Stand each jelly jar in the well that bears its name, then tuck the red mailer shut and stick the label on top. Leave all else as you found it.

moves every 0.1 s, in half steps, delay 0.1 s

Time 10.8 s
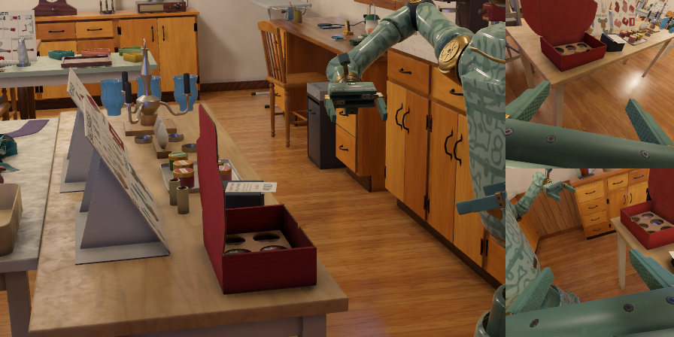C515 R557603734507534406400498492110e607551821 L590610598424535555559501581110e693625584

hold
B501500499
B504501497
R500500500 L500500500 B509503494
B513504490
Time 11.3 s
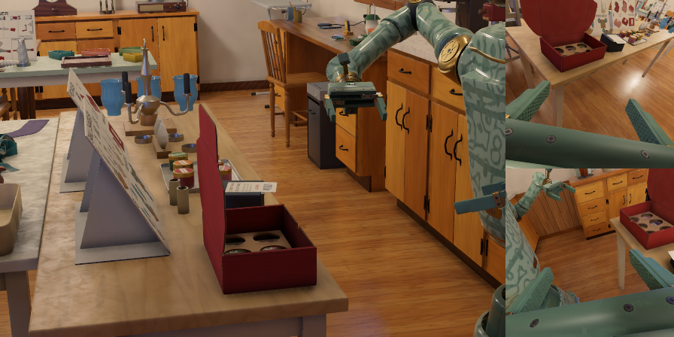C515 R556603734506534406400498493110e607551820 L587610598425535555560502580110e691625583

B517505487
B521506484
B525507481
B527508479
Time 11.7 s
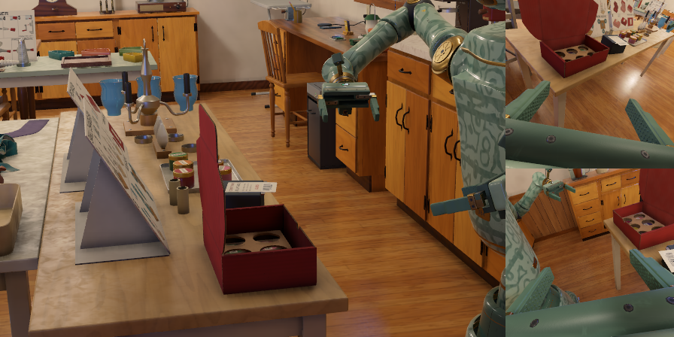C515 R551603734503534406400498497110e606551818 L577610597427535558563502578110e682625579

B530508477
B532509476
B533509475
B534509475
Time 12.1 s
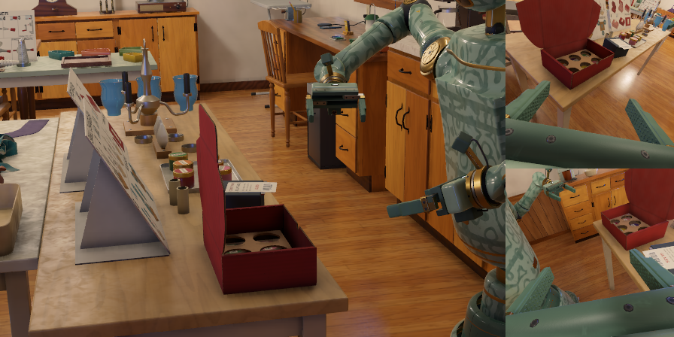C515 R541603734495534406400498504110e602551814 L557610595432535564569501573110e658625568

B534509474
B533509475
B532509476
B531509477
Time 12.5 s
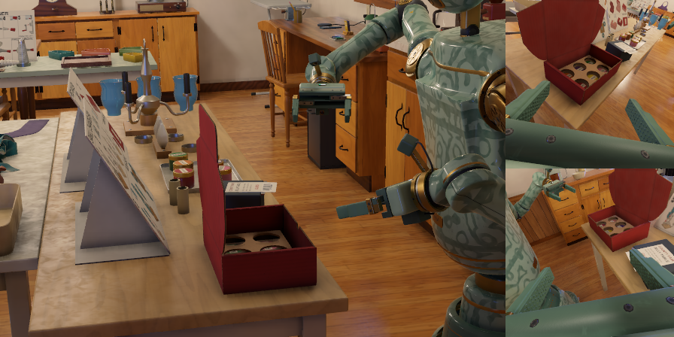C515 R532603735488534407401498512110e599551810 L537610595437535569574501567110e636625561

B528508478
B525507481
B522506484
B518505486
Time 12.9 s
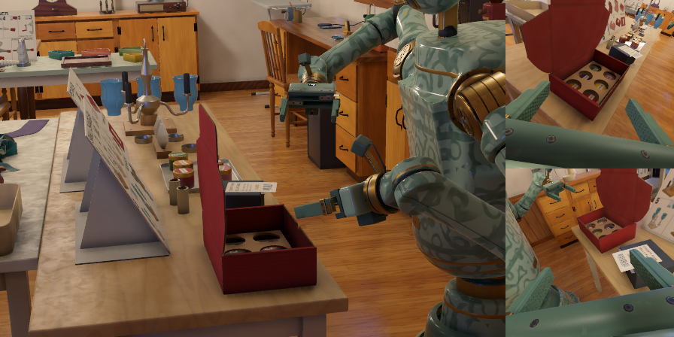C515 R525603736483534407402498517110e596551807 L522610597441535572578501563110e619625557

B514504489
B510503493
B505502496
hold
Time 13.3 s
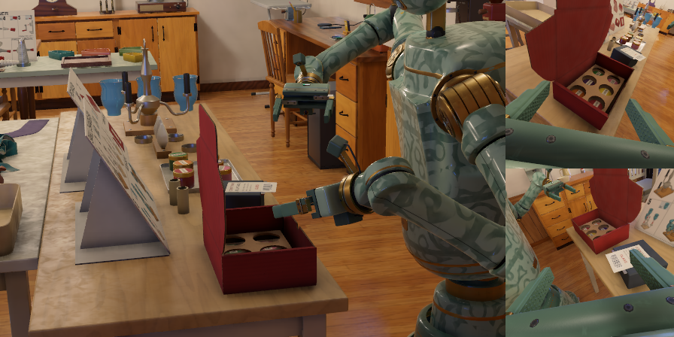C515 R522603737481534408402498520110e595551806 L516611597443535574579501561110e612625555

hold
hold
hold
R487500499498508501462
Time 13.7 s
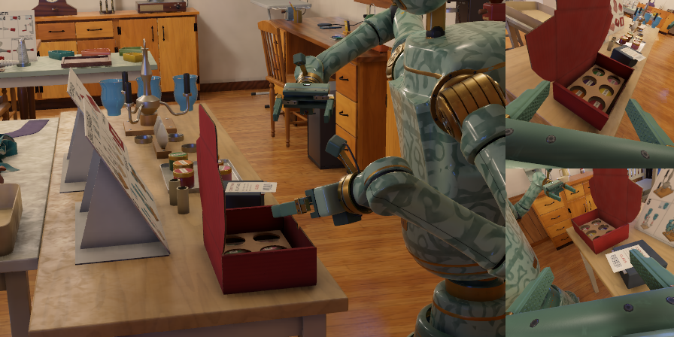C515 R522603737481534408402498520110e595551806 L516610597443535574579501561110e612625555

R468500496495516504500
R439502495490532507500
R413504500486546508500
R394510513488556503500
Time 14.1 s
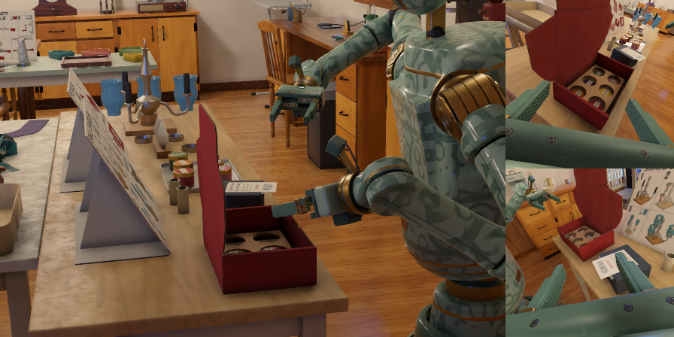C515 R510603736460526412408497540072e593557807 L516610597442535574579501561110e612625555

R384516524490562498500
R381526538495564493500
R386534549499564487500
R393542561505562481500
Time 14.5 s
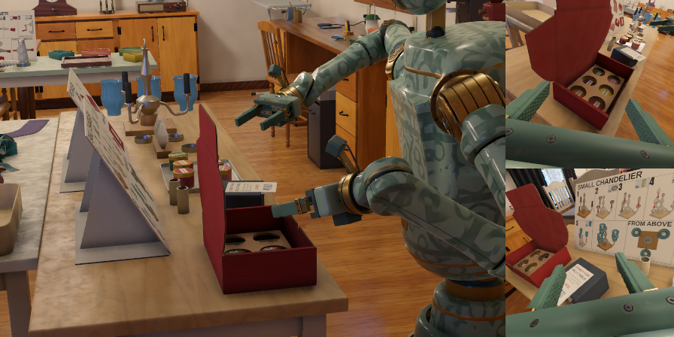C515 R489607743431524432430502572072e588565809 L516610597442535574579501561110e612625555

R400546571511560476500
R405544582514558472500
R413542592517556469500
R427536599519554464500
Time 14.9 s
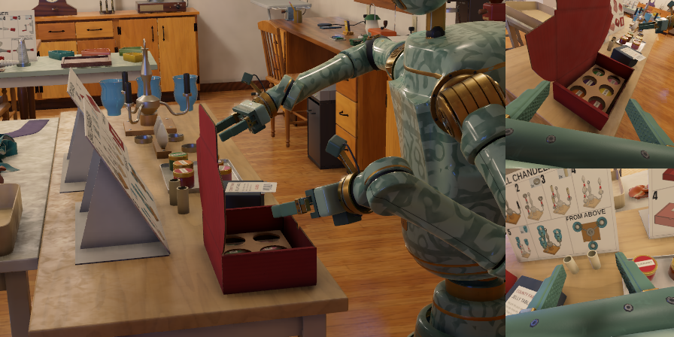C515 R466618761415545472471505596072e575577808 L516610597442535574579501561110e612625555

R436526606519552459500e435518484
R448510607516550456500
R459494607512546456500
R474480596503540457500
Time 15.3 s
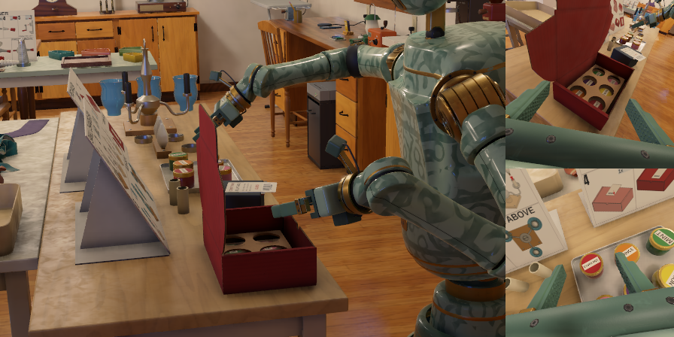C515 R455621783430571506507499600072e562580805 L516610597442535574579501561110e612625555

R484468579498534460500
R492468553494524470500
R498476531494514481500
R500488515496506491500
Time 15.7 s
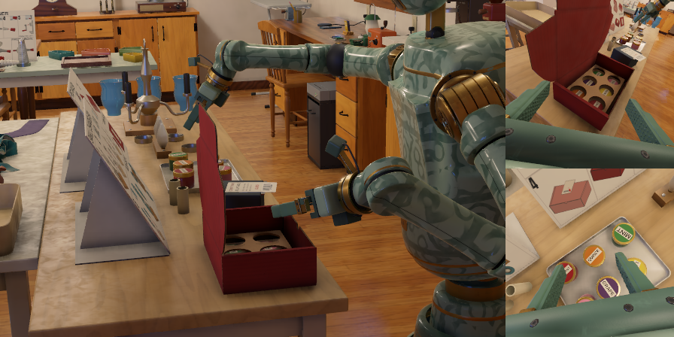C515 R453616795449585513524500597072e552578801 L516611597442535574579501561110e612625555

hold
hold
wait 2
R503498501
R501498502
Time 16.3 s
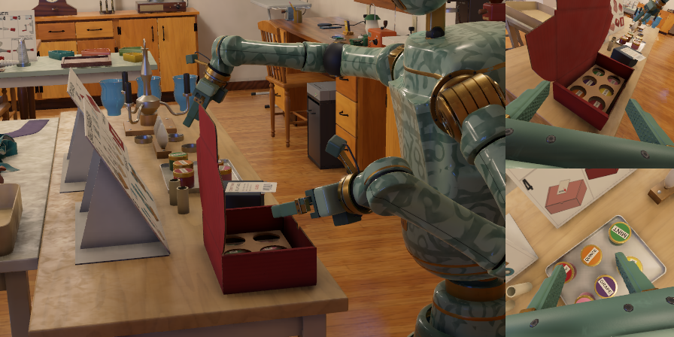C515 R453616795450586512524500597072e551578801 L516610597442535574579501561110e612625555

R501498502
hold
hold
R500508500
R498522501
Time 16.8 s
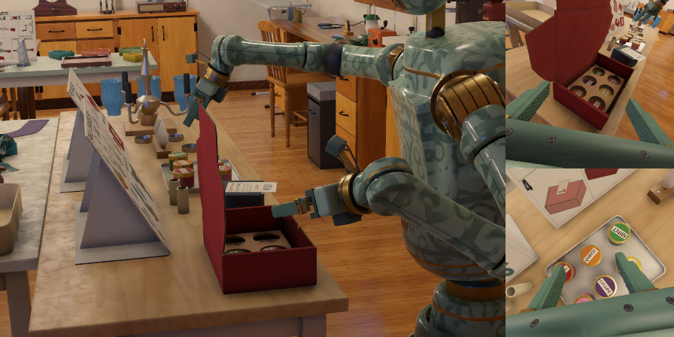C515 R453615796450586513524500597072e551578801 L516610597442535574579501561110e612625555

R495546498
R494566496
R492580497
R490582498
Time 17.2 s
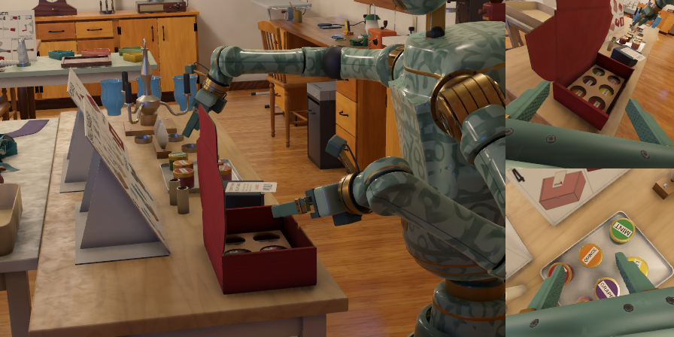C515 R452627795450586513524500597072e550582800 L516610597442535574579501561110e612625555

R488570498
R487554499
R483542501
R480536504
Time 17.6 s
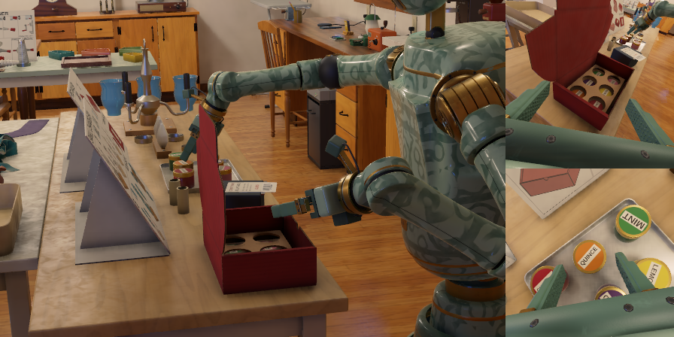C515 R449640795450586513524500597072e548586798 L516610597442535574579501561110e612625555

R483530505
R489522505
R494510502
R498502501
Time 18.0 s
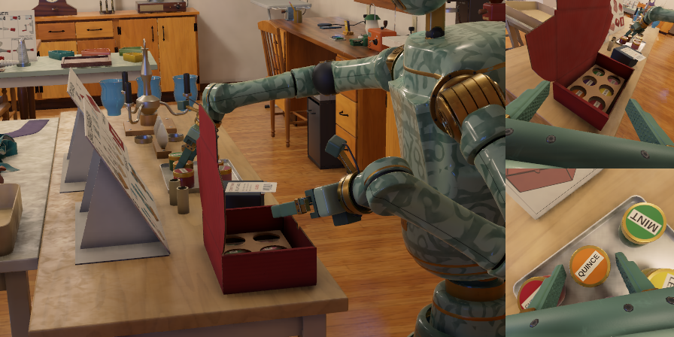C515 R446647796450586513524500597072e544589795 L516610597442535574579501561110e612625555

hold
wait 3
R502498499500500500472
hold
hold
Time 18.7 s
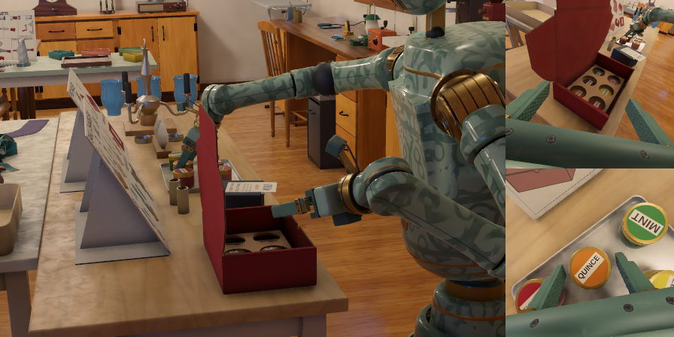C515 R445647796450586513524500597058e544589795 L516610597442535574579501561110e612625555

hold
R500492500
R500480500e499486503
R500458500
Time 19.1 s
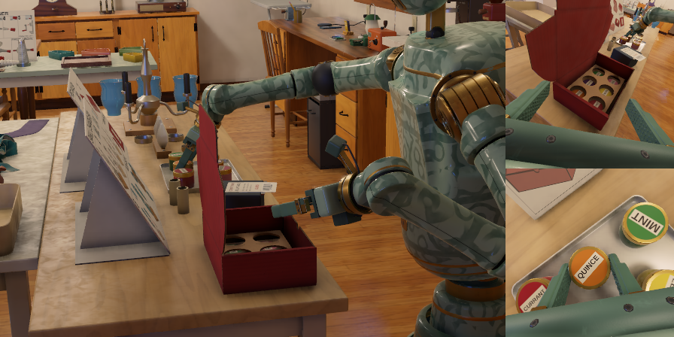C515 R445646796450586513524500597054e544588795 L516610597442535574579501561110e612625555

R500434500
R504424489500498500500
R512430471500496500500
R520440446500492500500
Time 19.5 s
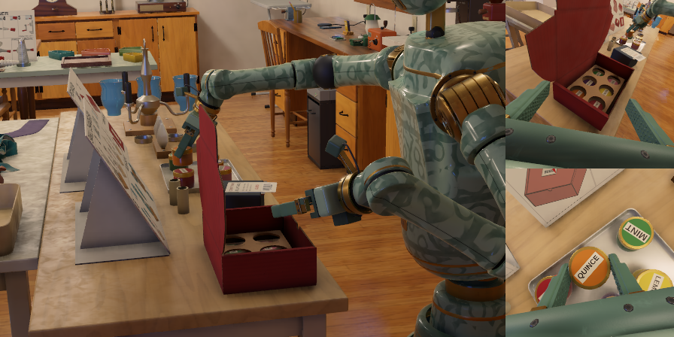C515 R446635795450586512524500597054e545584796 L516610597442535574579501561110e612625555

R530444418500490500500
R537446397500486500500
R541448387499484498500
R540452385499484498500
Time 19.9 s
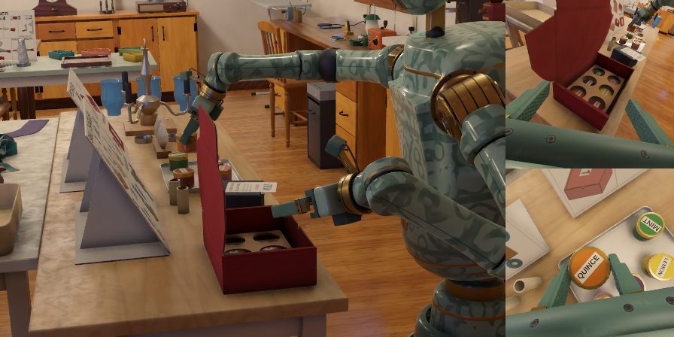C515 R451623779449585509517499599054e547581798 L516610597442535574579501561110e612625555

R540458381499484498500e483482490
R541462378500484500500
R543468377500484500500
R545476376499484498500
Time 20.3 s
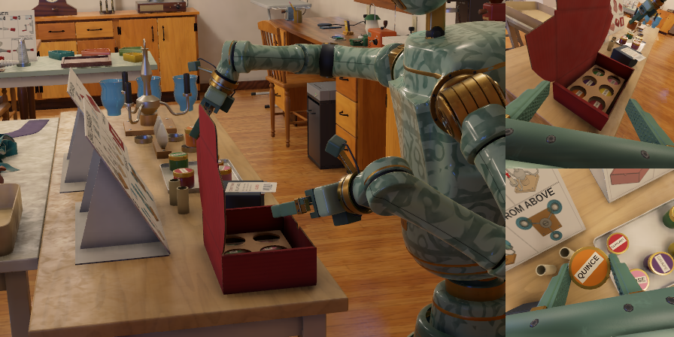C515 R459614755448586503506499600054e544577796 L516610597443535574579501561110e612625555

R544482375497482499500
R543484373498482501500
R543488373500484500500
R544490375500484500500
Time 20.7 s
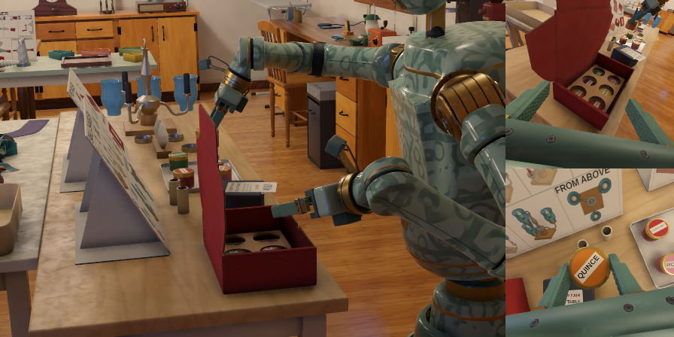C515 R469609725448585496492500600054e532575786 L516610597442535574579501561110e612625555

R542492375499482498500
R541492376499482498500e445480428
R540492374500484500500e447476416
R540496374500484500500
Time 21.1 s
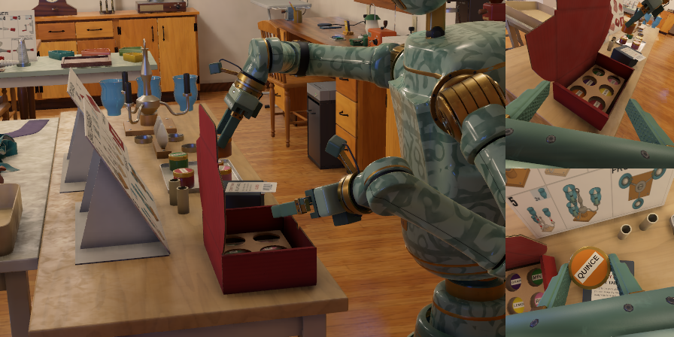C515 R477608698450586490480500598054e520571770 L516611597442535574579501561110e612625555

R538498375498482501500
R537502373498482501500
R535506374498484501500
R535514374498484501500
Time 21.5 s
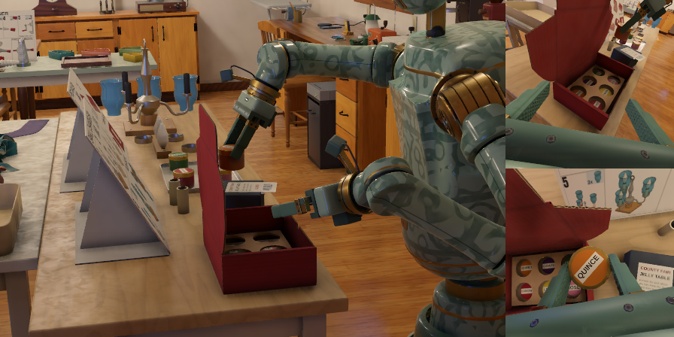C515 R484608671451586484468499595054e511569749 L516610597442535574579501561110e612625555

R533520375498482501500
R531528378498482501500
R531536378498484501500
R528538388498486501500
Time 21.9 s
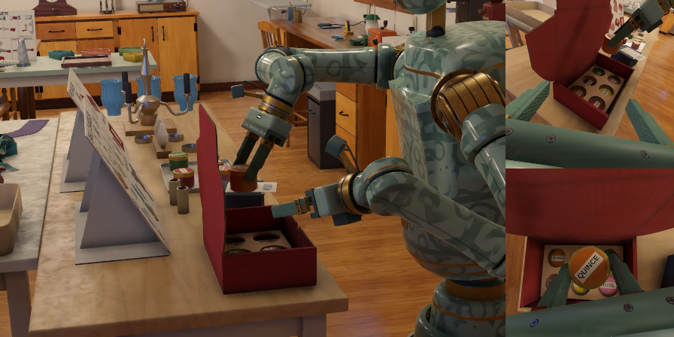C515 R490613648453586479458499591054e509571731 L516610597442535574579501561110e612625555

R526536402498486501500
R519528427498488501500
R513518453
R505510476498496501500
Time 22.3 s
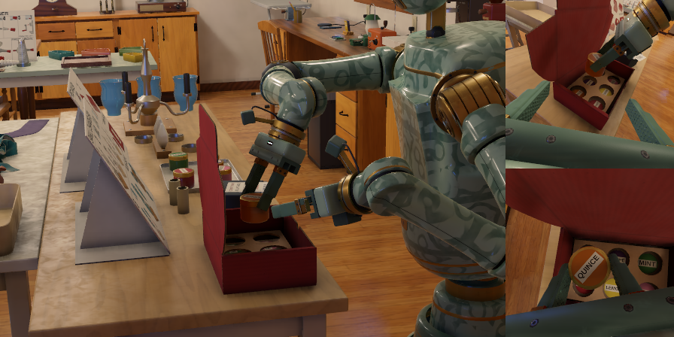C515 R495621625455586475449499586054e512577710 L516611597442535574579501561110e612625555

R501504491
hold
hold
R496508500
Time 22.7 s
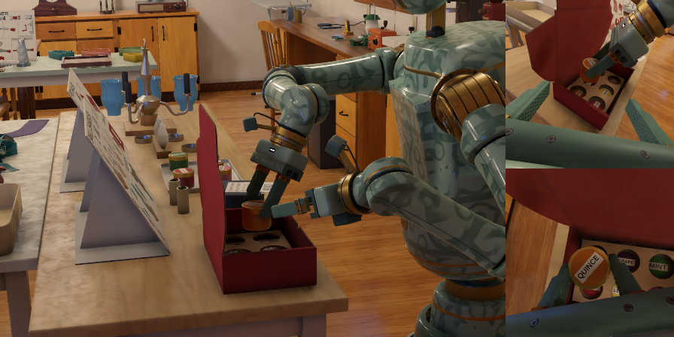C515 R495622623456586473448500586054e512578710 L516610597442535574579501561110e612625555

R490522498
R482542494
R477558492500500500500
R480562493
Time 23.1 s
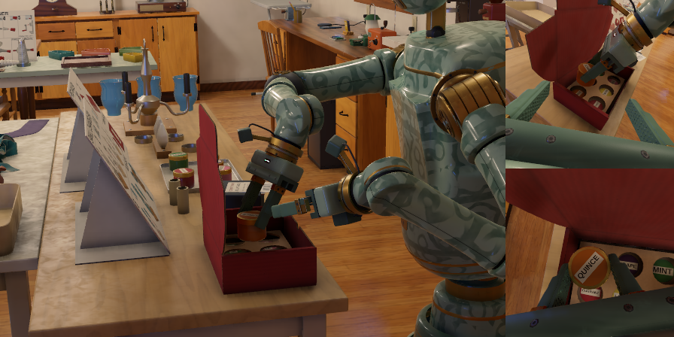C515 R491631622456586474449500586054e513584709 L516611597442535574579501561110e612625555

R485558496
R492552497
R497546499
R501536502
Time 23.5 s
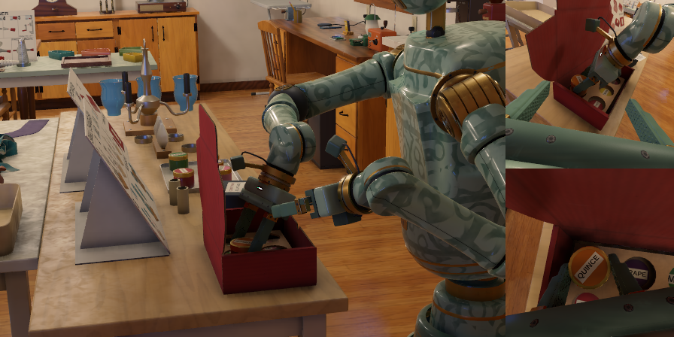C515 R489642621456586474449500586054e515591708 L516610597442535574579501561110e612625555

R501526502
R501512502
hold
hold
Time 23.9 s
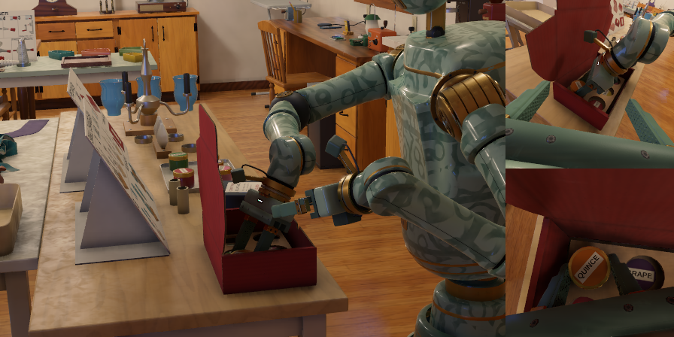C515 R489646621456586474449500586054e515593708 L516610597442535574579501561110e612625555

R502500499500500500510
R502500499500500500508
hold
R501498502
R501496502
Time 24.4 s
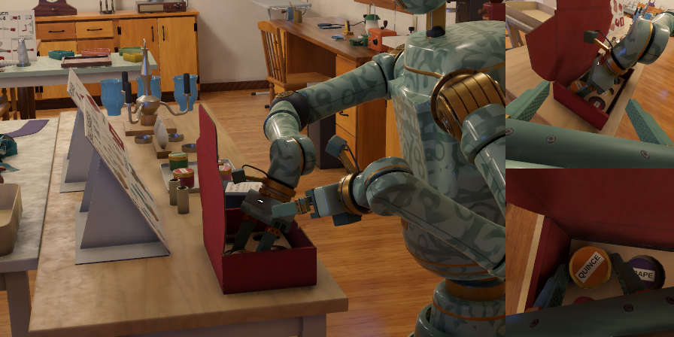C515 R489646621456586474448500586062e515593708 L516610597442535574579501561110e612625555

R500486500
R500472500
R501448502
R501432506
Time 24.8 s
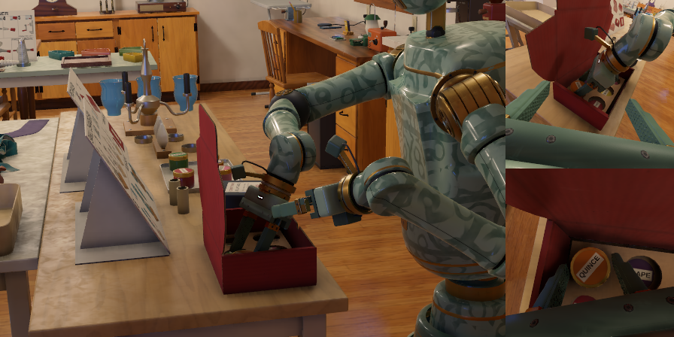C515 R489642621456586474448500586062e515590708 L516611597442535574579501561110e612625555

R501438523500502500500
R500452546500506500500
R499466579501510497500
R497472606501512497500
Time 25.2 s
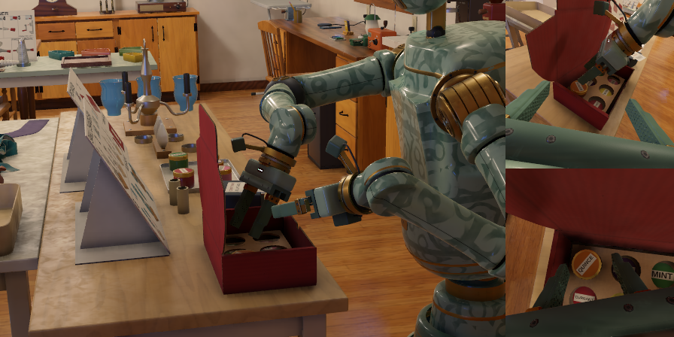C515 R489631626455585474450500587062e512584713 L516611597442535574579501561110e612625555

R492478623501514497500e485486608
R487482632502514499500e493490616
R482488632502516499500
R478494631501516497500
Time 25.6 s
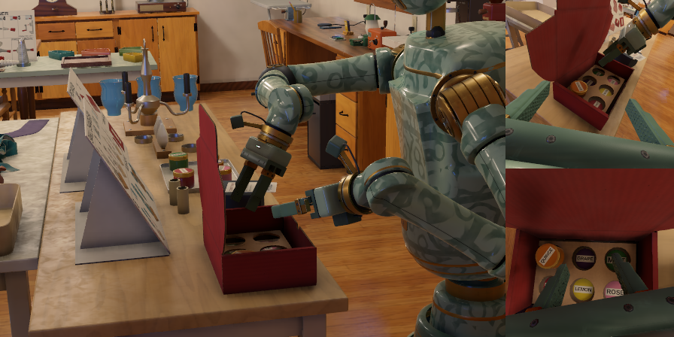C515 R488626651454586478458500591062e510581735 L516611597442535574579501561110e612625555

R471500630501516497500
R467504632501516497500
R464506630501516497500
R464506630502516499500
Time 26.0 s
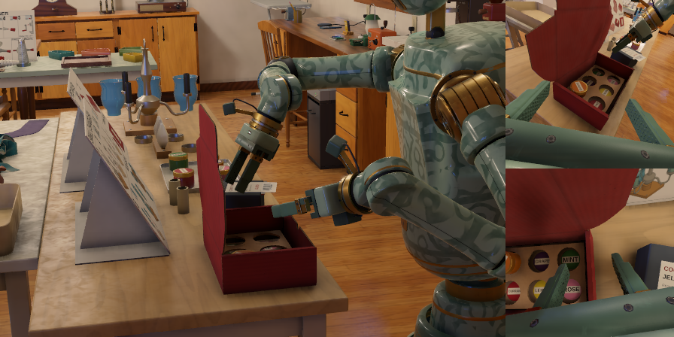C515 R482625682452586484470501595062e517580765 L516610597442535574579501561110e612625555

R464508629502516499500
R464508629502514499500
R464508629501514497500
R463508627501516497500
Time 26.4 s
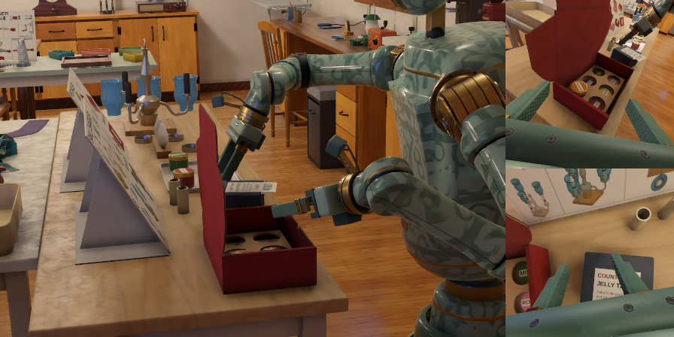C515 R475627709451587490480501598062e530581784 L516610597442535574579501561110e612625555

R460510626502516499500
R460512626502516499500
R459512624502514499500
R458512625502514499500
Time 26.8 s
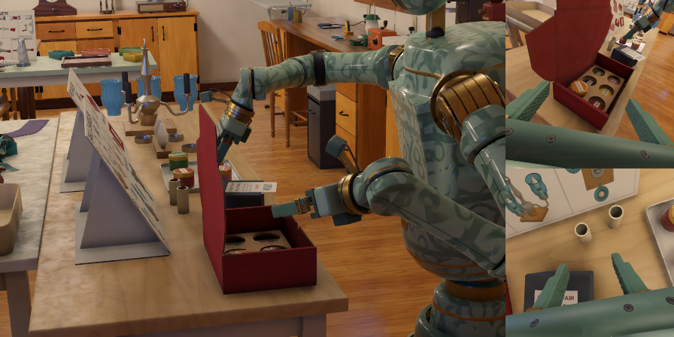C515 R467629736452587496492500600062e542582794 L516610597442535574579501561110e612625555

R458514625500516500500
R459514622500516500500
R465512611502514499500
R470508593502510499500
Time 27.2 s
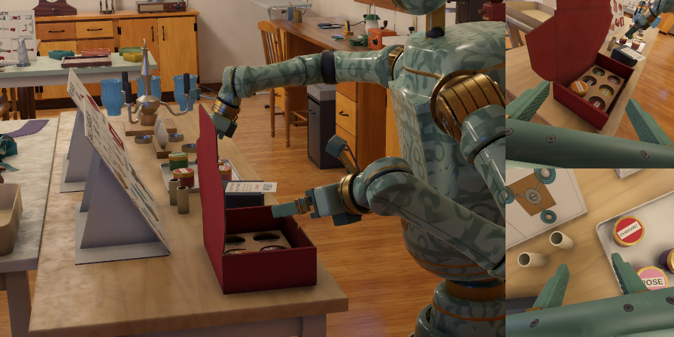C515 R458632762452588501502500600062e547582798 L516610597442535574579501561110e612625555

R478506566501508502500
R486504539501506502500
R494500518
hold
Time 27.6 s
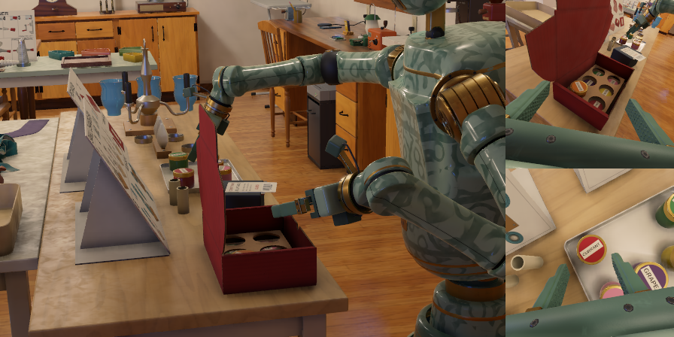C515 R454634775453588503507500600062e548582798 L516610597442535574579501561110e612625555

hold
hold
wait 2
R501500497
hold
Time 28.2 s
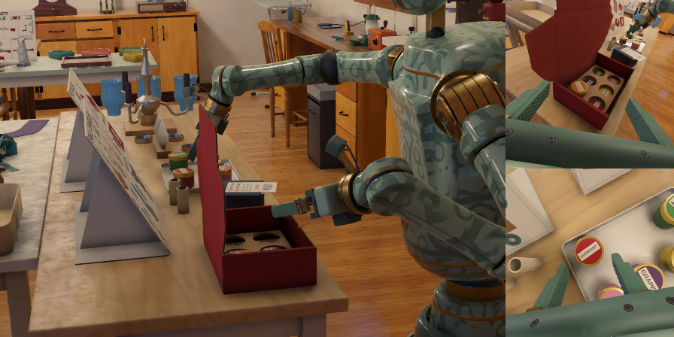C515 R454634775452588504507500600062e548582798 L516610597442535574579501561110e612625555

hold
hold
R496506500500500500509
R491516499
R485532500
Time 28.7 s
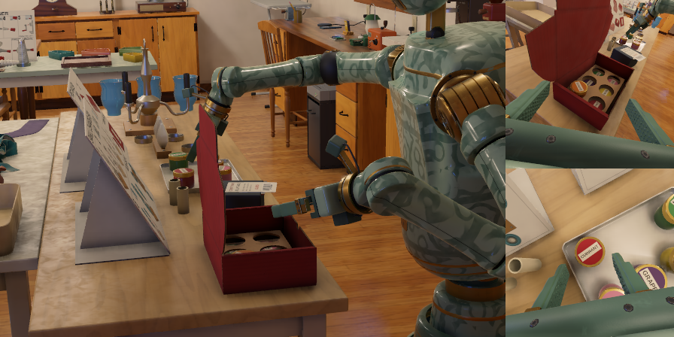C515 R453635775452588504507500600071e547583798 L516610597442535574579501561110e612625555

R479542502
R477544501
R479538502e483510486
R487528499
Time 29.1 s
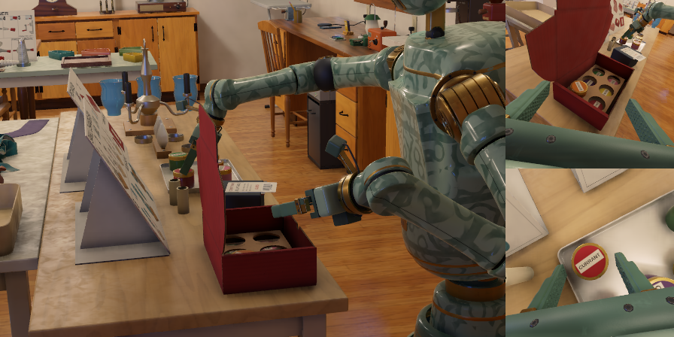C515 R449645775453588504507500600071e543586794 L516610597442535574579501561110e612625555

R489516500
R496510502
hold
hold
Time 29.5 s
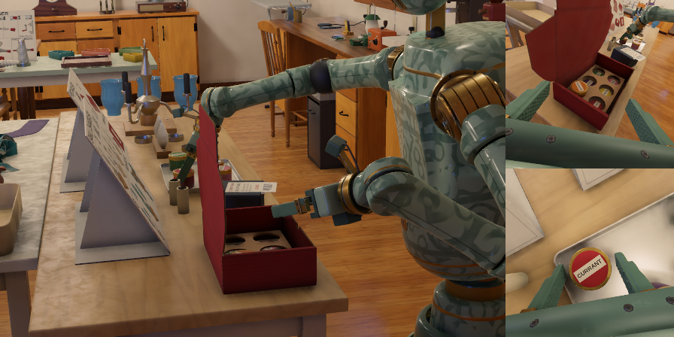C515 R447647775453588504507500600071e542587793 L516610597442535574579501561110e612625555

hold
hold
R500498500500500500473
hold
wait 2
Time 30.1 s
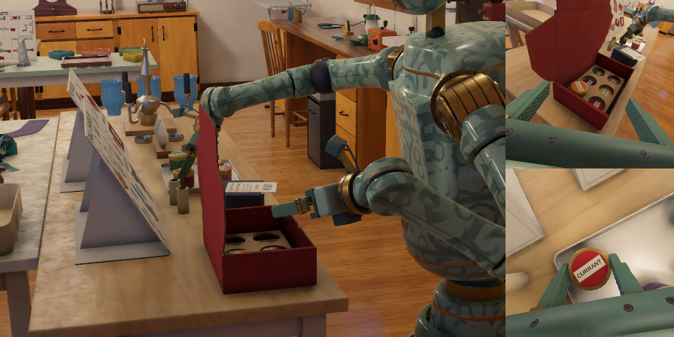C515 R447647775453588504507500600054e542587793 L516610597442535574579501561110e612625555

hold
R500488500
R500472500
R500446500
R503426497
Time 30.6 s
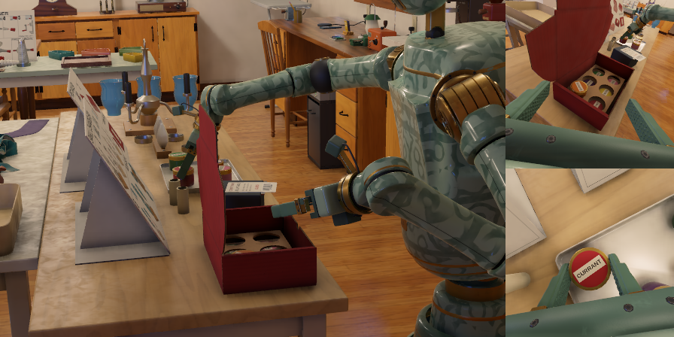C515 R447643776453588504507500600054e542585794 L516610597442535574579501561110e612625555

R509426481500498500500
R517434462500494500500
R529444435500490500500
R538446412500488500500
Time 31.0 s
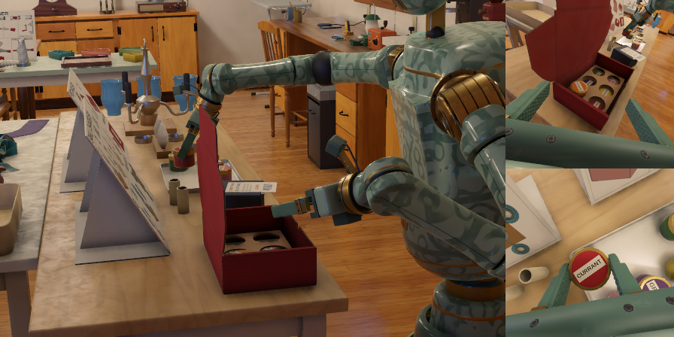C515 R449629770452588503505500600054e543581795 L516610597442535574579501561110e612625555

R545448396500486500500
R548452388499486498500e485478491
R551458385499484498500e478476485
R553462384499484498500
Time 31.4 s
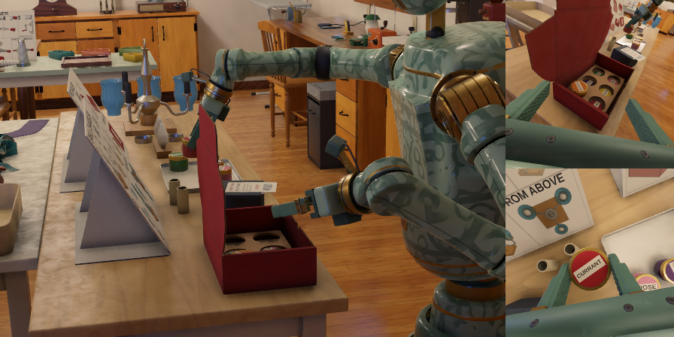C515 R458618748452588498495500600054e540577794 L516610597442535574579501561110e612625555

R553470384499484498500
R551476380500484500500
R552482378500482500500
R553486380500482500500
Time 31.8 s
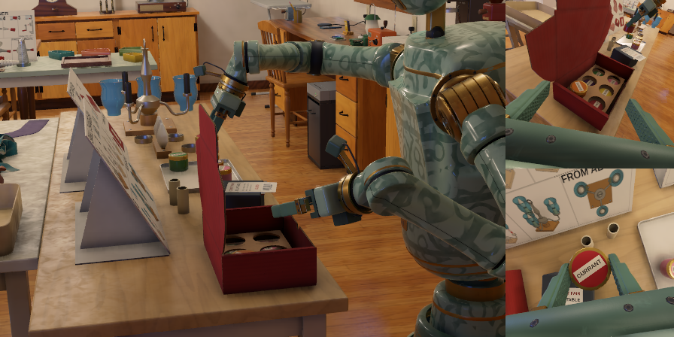C515 R469612723453588492484500599054e532574786 L516610597442535574579501561110e612625555

R554490381499484498500
R554494381499484498500
R554494381500484500500
R554494381498484501500
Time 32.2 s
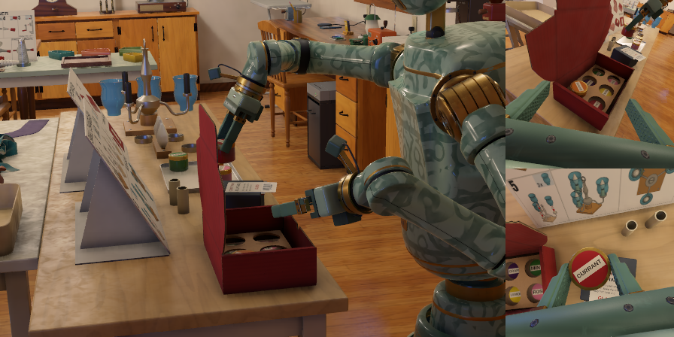C515 R478611701454588488473500596054e523571776 L516610597442535574579501561110e612625555

R554496381498484501500
R554500383500484500500
R553506384500482500500
R552510382498482501500
